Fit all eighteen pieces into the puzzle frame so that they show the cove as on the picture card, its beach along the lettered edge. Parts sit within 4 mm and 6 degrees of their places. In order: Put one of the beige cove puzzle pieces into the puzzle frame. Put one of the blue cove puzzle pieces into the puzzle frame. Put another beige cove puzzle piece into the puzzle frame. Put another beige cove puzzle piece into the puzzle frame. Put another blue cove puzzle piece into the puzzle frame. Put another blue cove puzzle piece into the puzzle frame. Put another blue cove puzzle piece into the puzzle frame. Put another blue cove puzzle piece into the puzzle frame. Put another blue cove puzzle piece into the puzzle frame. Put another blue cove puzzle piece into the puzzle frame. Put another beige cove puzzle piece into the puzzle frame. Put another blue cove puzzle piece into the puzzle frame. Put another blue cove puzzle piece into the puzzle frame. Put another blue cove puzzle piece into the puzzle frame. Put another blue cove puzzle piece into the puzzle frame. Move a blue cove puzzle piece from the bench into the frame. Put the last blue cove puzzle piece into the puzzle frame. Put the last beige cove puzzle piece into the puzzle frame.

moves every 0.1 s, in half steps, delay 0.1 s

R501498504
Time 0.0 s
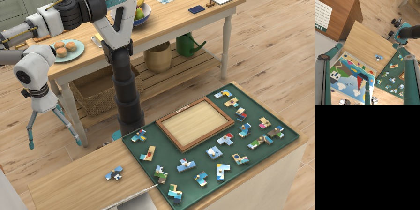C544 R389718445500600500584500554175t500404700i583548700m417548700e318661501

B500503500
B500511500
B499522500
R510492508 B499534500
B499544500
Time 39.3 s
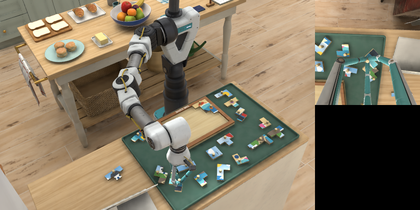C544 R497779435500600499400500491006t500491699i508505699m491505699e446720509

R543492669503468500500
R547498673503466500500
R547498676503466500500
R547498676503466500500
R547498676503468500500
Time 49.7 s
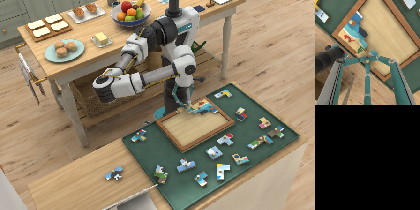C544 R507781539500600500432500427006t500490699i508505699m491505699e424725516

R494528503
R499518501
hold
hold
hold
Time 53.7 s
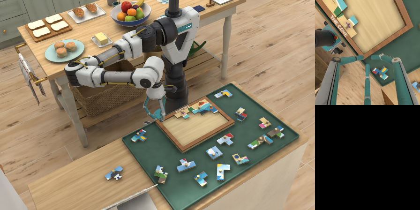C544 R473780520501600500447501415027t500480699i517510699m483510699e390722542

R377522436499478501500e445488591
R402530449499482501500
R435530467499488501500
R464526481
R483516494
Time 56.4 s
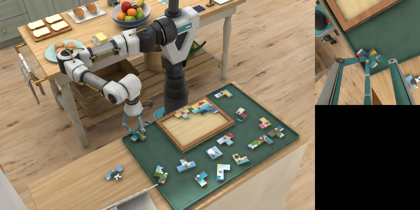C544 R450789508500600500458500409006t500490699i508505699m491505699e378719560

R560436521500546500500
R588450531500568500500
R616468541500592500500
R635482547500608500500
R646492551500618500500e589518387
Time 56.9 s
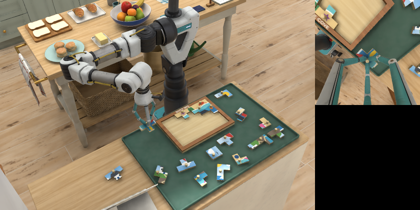C544 R465779513500600500426500433006t500490699i508505699m491505699e384720550

R653496552500622500500e604514383
R655496554500624500500
R653496555501624499500
R652498554500622497500
R644498550500618497500
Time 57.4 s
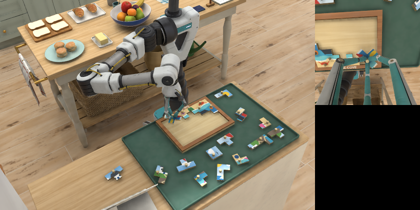C544 R496778523500600500401500510006t500490699i508505699m491505699e407723526

R624506547500602500500
R599514537500582500500
R564526526500556500500e561508474
R536534516499532499500
R517534509499516499500
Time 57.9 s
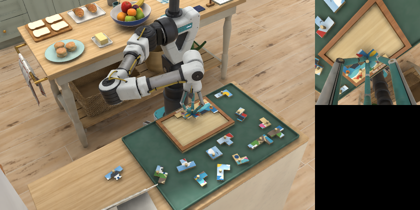C544 R517781530499600500424499565006t500490699i508505699m491505699e432725513

R507528505
R503518503
hold
hold
hold
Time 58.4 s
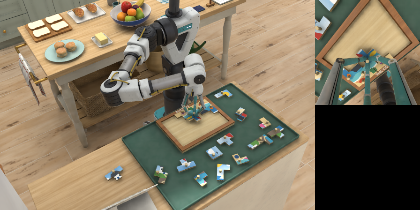C544 R518786531500600500427500568006t500490699i508505699m491505699e433727512

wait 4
R500500503
R500502503500502500500
R498506504500504500500
R500508503
R498510504
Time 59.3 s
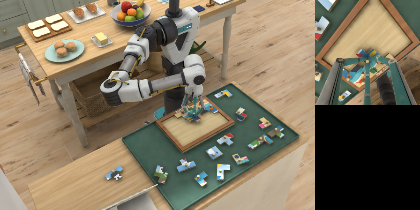C544 R518787531500600500427500569006t500490699i508505699m491505699e433727512

R495508507
R494508508
R495508507
Rt500506498i491495497m508495497
Rt500501500i500500501m500500501
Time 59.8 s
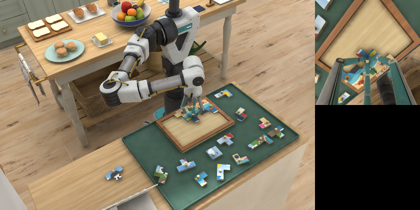C544 R517789531500600500428500569006t500490699i508505699m491505699e432728513

R500496503t500499500i501501500m499501500
R500492503t500499500i501501500m499501500
Rt500498499i502501499m498501499
Rt500498500i502501500m498501500
Rt500493500i507504500m494503500
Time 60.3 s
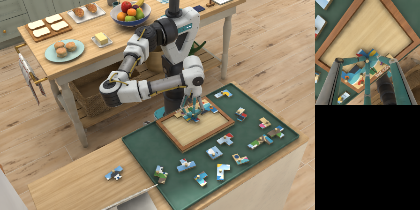C544 R517789531500600500428500569012t500487699i510506699m489506699e431728513

hold
Rm496502500
Ri502501500m498501500
R501494504
R501484504
R503472503500498500500
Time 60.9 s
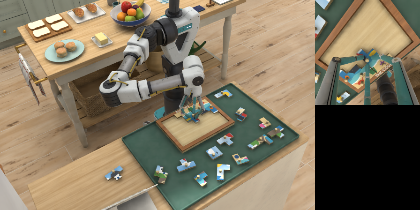C544 R517788531500600500428500569026t500481699i517510699m483510699e431728513

R514462503500492500500
R528458504500482500500
R559464508500462500500
R587472510500442500500
R618482511499424501500
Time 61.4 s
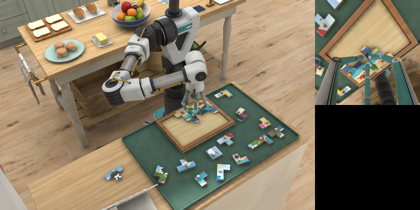C544 R521782532500600500422500563027t500481699i517510699m483510699e436726511

R640488513499410501500e641494477
R651494517500402500500e649494486
R654498517500400500500
R651504517499400499500
R645512516499404499500
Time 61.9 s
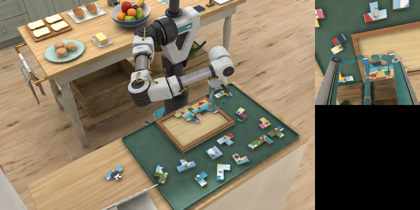C544 R547780534499600501400499507027t500480699i517510699m483510699e465725507

R625522516499416499500
R601530513500432497500
R566530507500454497500
R537526504500474497500
R517516504
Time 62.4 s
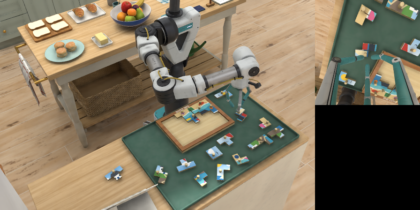C544 R571785536499600500411499454027t500480699i517510699m483510699e488726510

R506508503499496499500
hold
hold
hold
R500508503t500501500i499499500m501499500
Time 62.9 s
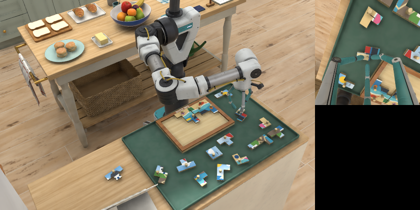C544 R573787537500600500414500450027t500480699i517510699m483510699e489727511

R501520504t500503500i495497499m505497499
R501526504t500501500i499499500m501499500
R501526504t500504500i496498500m504498500
R500518503t500501500i498499500m502499500
R500512503t500506498i492496497m508496497
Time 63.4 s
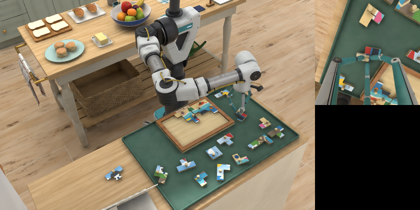C544 R573791537500600500414500450020t500483699i514508699m486508699e489729511

Rt500503500i498499500m502499500
Rt500502501i498499501m502499501
Rt500498501i501500501m499501501
Rt500505498i492495497m508496497
Rt500511496i485491494m515492494
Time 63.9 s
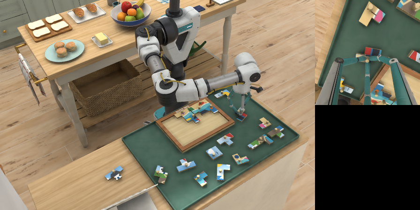C544 R573792537500600500414500450011t500487699i510506699m490506699e489730511

R500496503t500513496i484491494m516491494
R500478503
R500458503500502500500m514491494
R494440503499510499500
R486432502500522500500
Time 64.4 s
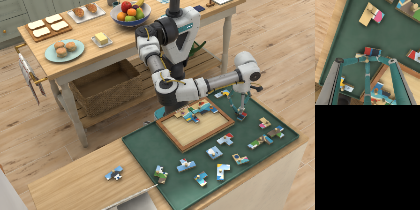C544 R573790537500600500414500450006t500489698i508505698m493505698e489729511

R467440500500544500500
R449454498500568500500
R431470495500590500500
R420484495500608500500
R414492495501616501500
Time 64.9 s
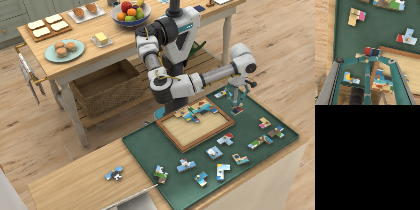C544 R566780536501600500402501481006t500489698i507505698m492505698e483724509

R411496495501620501500
R410496493501622501500
R410498493500622503500e405498497
R411498495500622503500
R415500496499616501500
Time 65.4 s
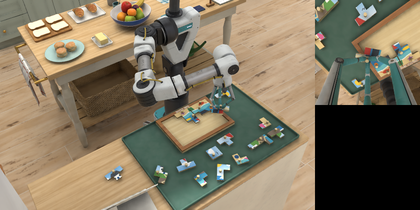C544 R548779534501600500419500559006t500489698i507505698m492505698e465725507

R427506497500600500500
R441514497500580500500
R462524500501554501500
R479530500501532501500i486490493m514490493
R491532502
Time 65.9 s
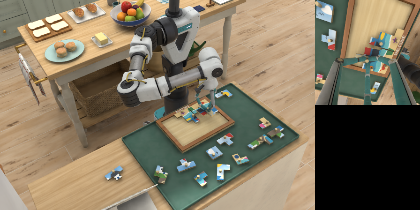C544 R534781533501600500472501596006t500489698i507505698m492505698e450725508

R499526501
R500516503
hold
hold
hold
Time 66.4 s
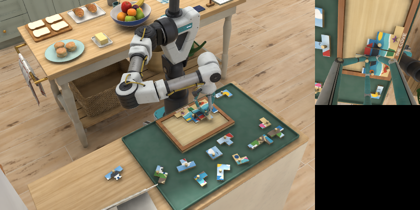C544 R533786533500600500479500598006t500488698i508504698m493504698e449728508

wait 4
R500500503
R501502504
R500506506
R501510504
R500510506i486491494m513490494
R498510507
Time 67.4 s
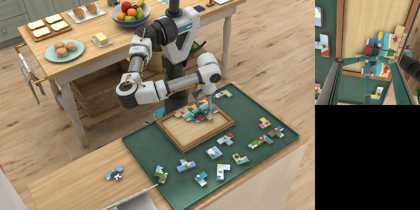C544 R533787533500600500478500598006t500488698i508504698m492504698e449729509

R498508507
R497508506
Rt500506498i493495497m507495497
Rt500501500i500500501m501500500
R500496503t500499500i501501500m499500500
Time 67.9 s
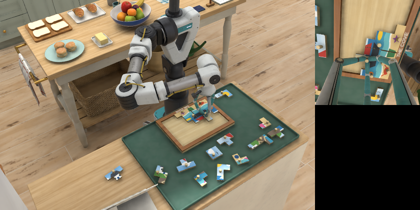C544 R532789533500600500478500598007t500488699i508504698m492504698e448730509

R500494503t500498500i501501500m499501500
R500492503t500498500i502501500m498501500
Rt500498500i502501500
Rt500495500i506504500m494503500
R503498503t500496500i506504500m494504500
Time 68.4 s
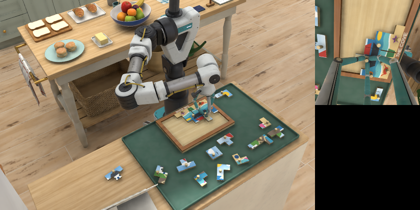C544 R532789534500600500478500598014t500484699i511506699m489506699e448729509

Ri505503501m495503501
hold
R501496501t500499501
R500484503i501500500
R500470500
R502458490500492500500
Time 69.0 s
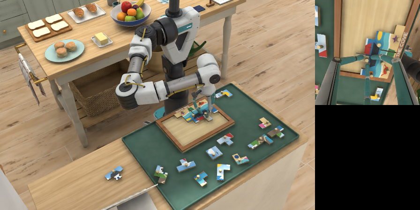C544 R532788533500600500478500598026t500480700i517510700m483510700e448729509

R504452475500480500500
R505458446500460500500
R507468415499440501500
R509480386499420501500
R510488366499404501500e493488501
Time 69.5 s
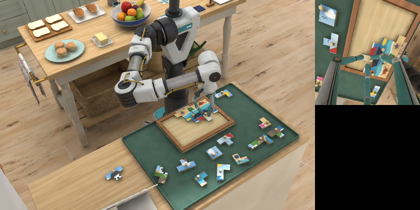C544 R533781526500600500461500592027t500480700i517510700m483510700e448726509

R512494353499394499500
R511496349499390499500
R511498346499390499500
R511498346497390500500
R511496346497390500500
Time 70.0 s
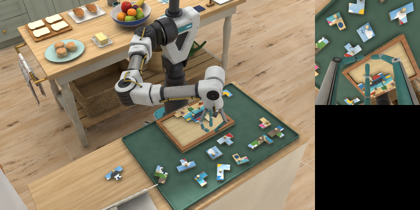C544 R536780497500600501411499545027t500480700i517510700m483510700e449724508

R513498348497390500500
R512504351496390498500
R512514356496396498500
R508524376496410498500
R507532401497428500500
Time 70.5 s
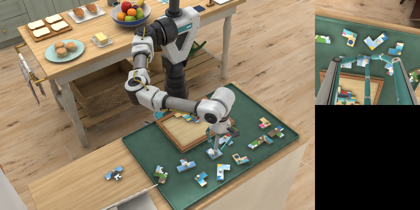C544 R538780466500600501404500472027t500480700i517510700m483510700e461722507

R504532436497450500500
R503526465497470500500
R501516486
R502506496
hold
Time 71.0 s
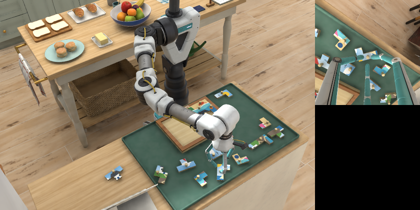C544 R539786452500600501419500441027t500480700i517510700m483510700e469723507

hold
hold
R504508504t500502500i499500500m501499500
R504518504t500504500i497499500m503499500
R504526504t500504499i496498499m504498499
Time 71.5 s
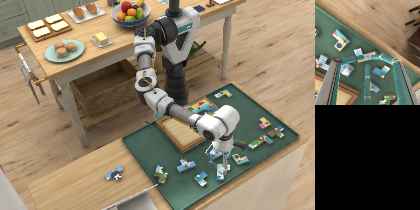C544 R540788452500600500419500441025t500481700i517510700m484509700e469723507

R503526503t500508497i490494497m510495497
R501520504t500503500i497498500m502499500
Rt500503499i497498499m503498499
R501504504t500506498i494496497m507496497
R500500503t500513496i485491494m515491494
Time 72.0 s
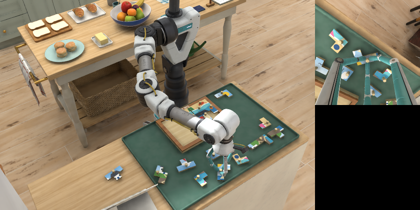C544 R540792452500600500419500441010t500488698i510506698m490506698e470725507

hold
R500494503
R500476503
R501456504
R501434513500508500500
R502426528500520500500
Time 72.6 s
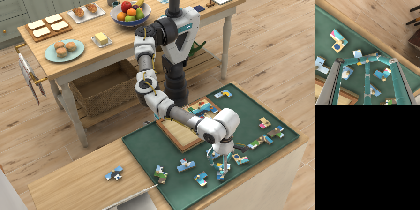C544 R540790452500600500419500441007t500490698i509505698m492505698e470724507

R502434552500544500500
R502448577500564500500
R503468601500586500500
R505482618500602500500
R504494629500612500500
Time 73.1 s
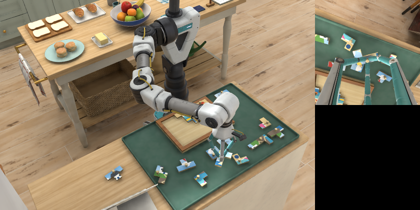C544 R540779462500600500405500468007t500490698i509505698m492505698e464720507

R504496632500616500500
R505498633501616499500e467510503
R505496633503616500500
R504498635503616500500
R504498635503618500500
